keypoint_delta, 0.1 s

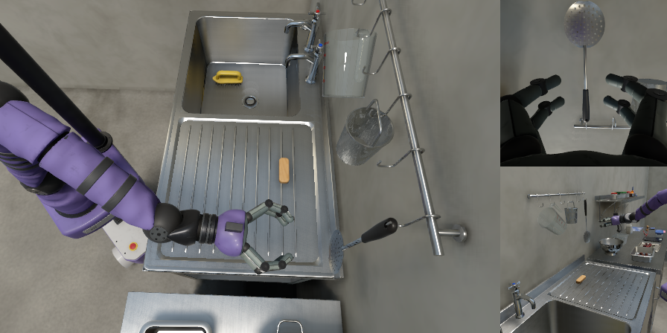R 78 599 105, 98 20 -9, 9 1 100, 60, tips 19 -38 138, 18 38 139, -18 38 139, -18 -38 139. Camera 965, 0 91 41, 100 0 0

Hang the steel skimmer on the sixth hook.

done
